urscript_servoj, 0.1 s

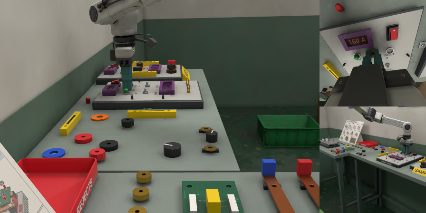R joints -9 58 89 58 -62 -75 -49, 806 -258 44, -1 0 -100, -7 -100 0, 12. Torso joints 568. Base. Camera 734 823 310, -3 -95 -30, -100 3 -3
servoj([-0.1534, 1.0098, 1.5517, 1.0179, -1.0810, -1.3082, -0.8516])
rq_move(221)
set_torso([0.568])
set_base([0.000, 0.000, 0.0000])

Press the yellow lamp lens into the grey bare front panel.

servoj([-0.1575, 1.0075, 1.5499, 1.0263, -1.0760, -1.3114, -0.8548])
rq_move(194)
set_torso([0.566])
